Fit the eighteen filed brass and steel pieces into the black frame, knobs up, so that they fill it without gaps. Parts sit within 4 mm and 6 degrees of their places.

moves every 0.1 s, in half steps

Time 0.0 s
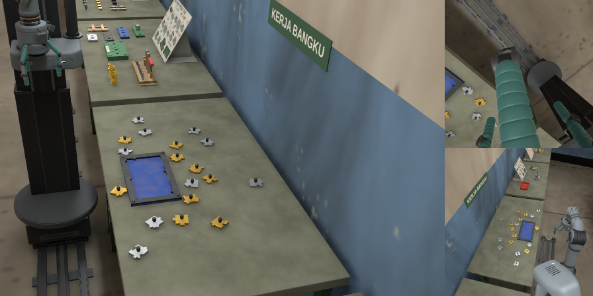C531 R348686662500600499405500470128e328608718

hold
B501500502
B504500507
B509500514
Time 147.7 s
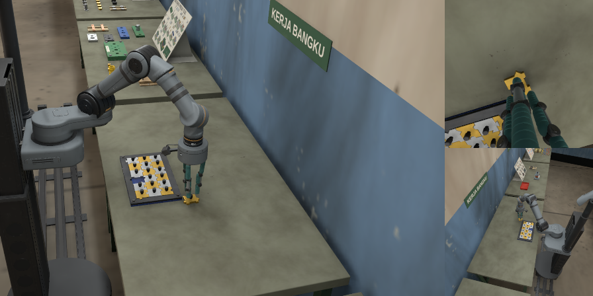C531 R491758603500600500568500427029e448650625

R500522500
R500520500500500500471
R498512501
hold
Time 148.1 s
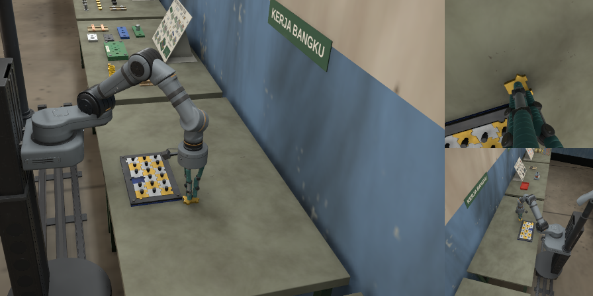C531 R491762603500600500568500427013e450652624

hold
R500502500
hold
R500498500
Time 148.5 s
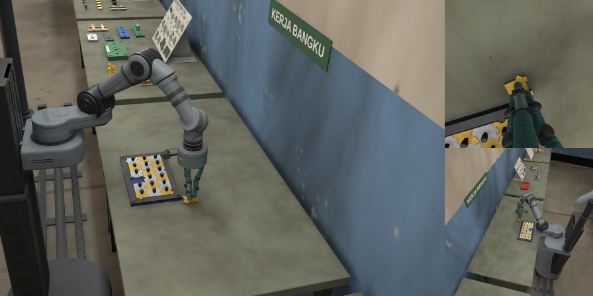C531 R491762603500600500568500427012e450652624

R500486500
R500472500500502500500
R493456504500520500500
R481450507500542500500
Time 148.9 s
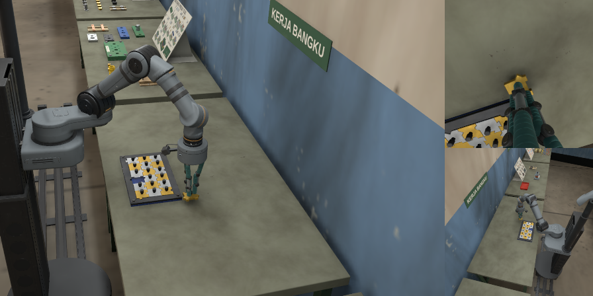C531 R491757604500600500564500423012e447649625

R467462514500560500500
R457478519500572500500
R454490522501576502500
R456496521499576502500e468492528
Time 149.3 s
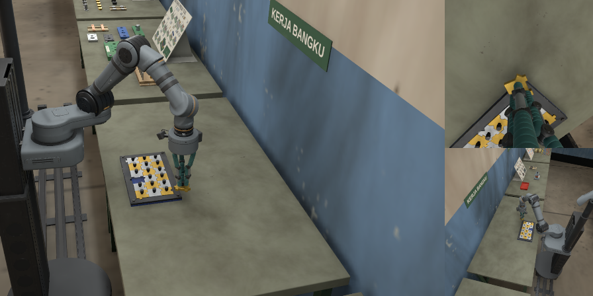C531 R482751607501600500518500402012e439643630

R459498518499576502500
R457500519501576502500
R461498516501576502500
R461500515501578502500
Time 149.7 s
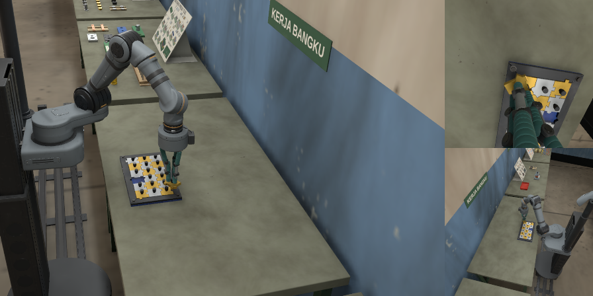C531 R474751611500600500461500408012e432642635

R461500517501578502500
R461498517498578501500
R461498517498578501500
R461498517500578500500
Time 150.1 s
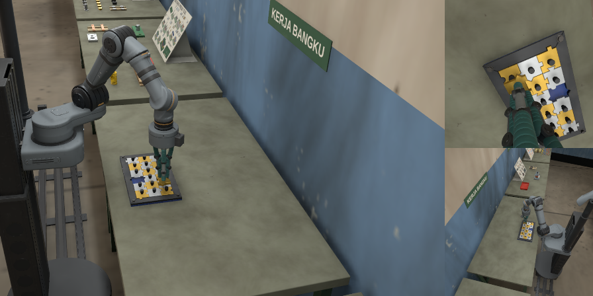C531 R466751614501600500421500439012e426639639

R461500517501578502500
R463498515499578502500
R461500517499578502500
R457500519500578500500
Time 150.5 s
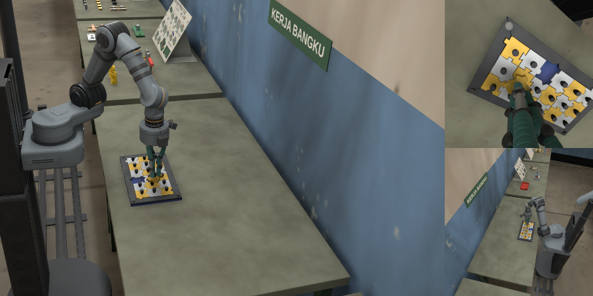C531 R457751618500600500400500501012e420637642

R456500519500578500500
R456498519501578502500
R452502522501578502500
R452506520501572502500
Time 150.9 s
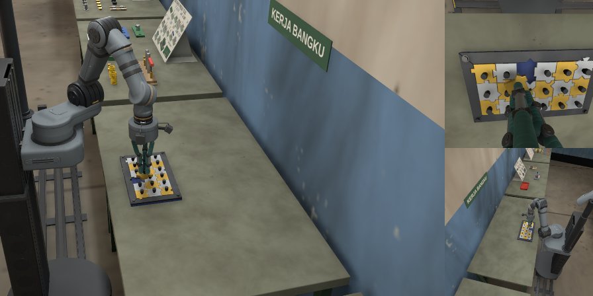C531 R447752623501600500418501557012e413635646

R463510517499556502500
R478510511499536502500
R489508505501518502500
hold
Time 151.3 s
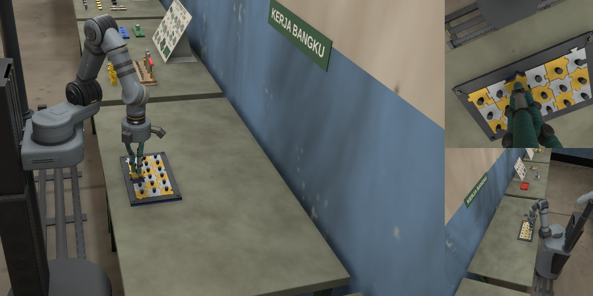C531 R441754625500600500438500579012e410634647

hold
hold
R504504501
R506510500500502500500
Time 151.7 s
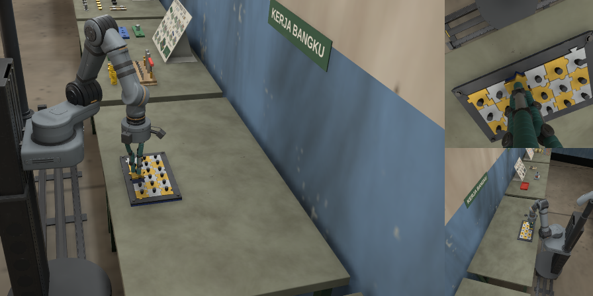C531 R441754625500600500439500579012e411634647

R504516501
R502520499e507512494
R500518500
R498516501
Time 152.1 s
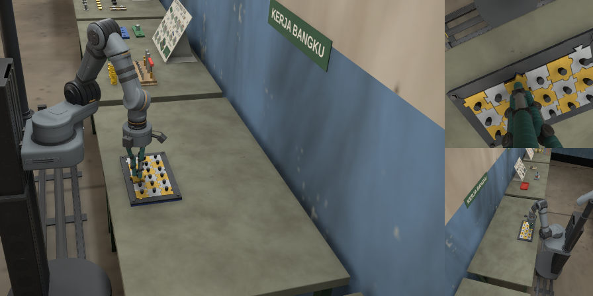C531 R442758625500600500439499580012e413637645

R500516500
R500518500
hold
R500504500
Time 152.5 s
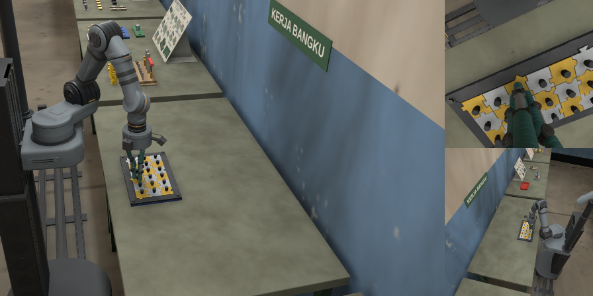C531 R442761625500600500439500580012e415638644

hold
hold
R500504500500500500517
hold
R500504500
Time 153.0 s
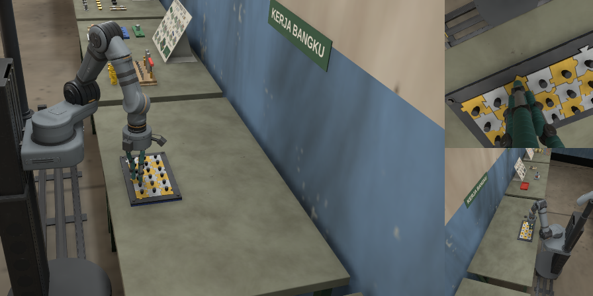C531 R442761625500600500440500580022e415638644

hold
hold
hold
R500494500
R500482500
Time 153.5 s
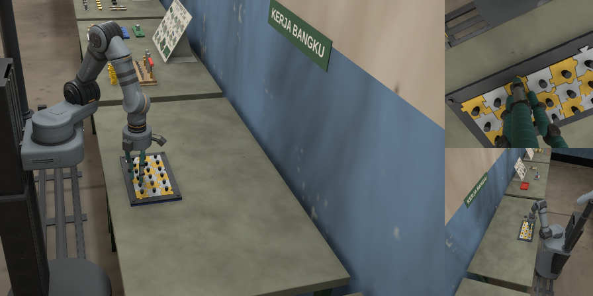C531 R442761625500600500440500580029e415638644

R509466502500498500540
R524450505500498500540
R540438507500500500540
R551432510500502500540
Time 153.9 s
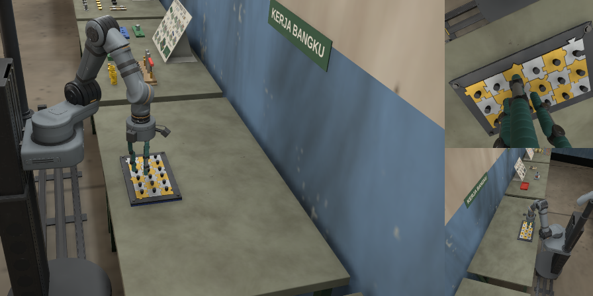C531 R447751626500600500439501579045e411635649

R560424514500500500540
R567416514500500500540
R565418515501500502540
R558428514502500501540
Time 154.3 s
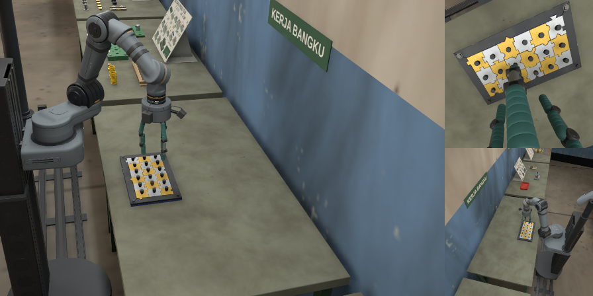C531 R458735629500600499439501579076e412633652

R546444509502500499540
R529464506502500499539
R516480504
hold
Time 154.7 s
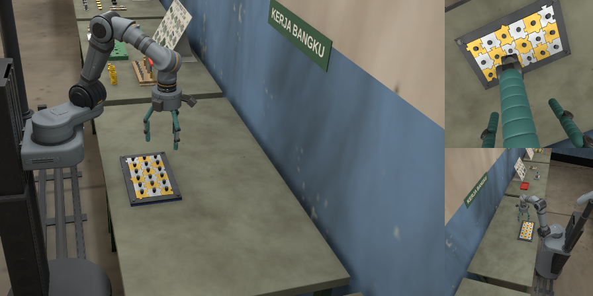C531 R467724631500600500439500579111e415633652

hold
hold
R500500500
hold
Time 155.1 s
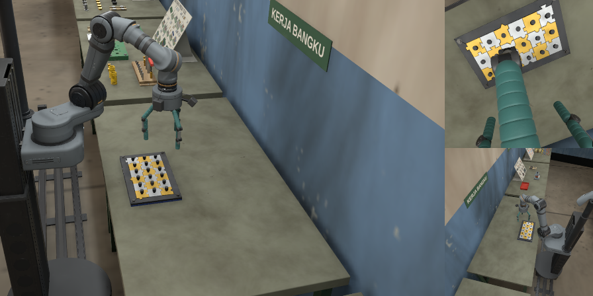C531 R467724631500600500439500579128e415633652

hold
hold
hold
hold
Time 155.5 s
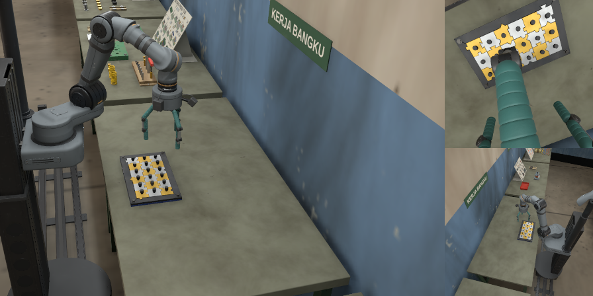C531 R467724631500600500439500579128e415633652

hold
hold
hold
hold
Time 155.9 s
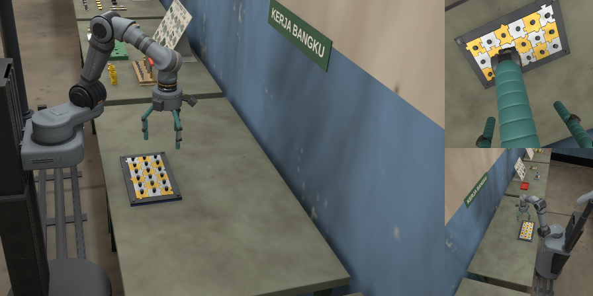C531 R467724631500600500439500579128e415633652

done
